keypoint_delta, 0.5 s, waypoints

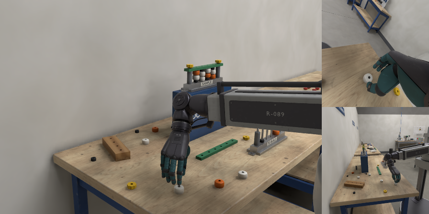R 60 468 875, 1 100 0, -33 1 -94, 44, tips 15 18 122, 21 77 123, 4 77 123, -12 78 119, -28 79 107. Base. Camera 526, 0 27 96, 100 0 0

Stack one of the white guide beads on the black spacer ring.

R499526500498500495501499504t500501500i500499500m500499500r500499500l500499500 B500500500
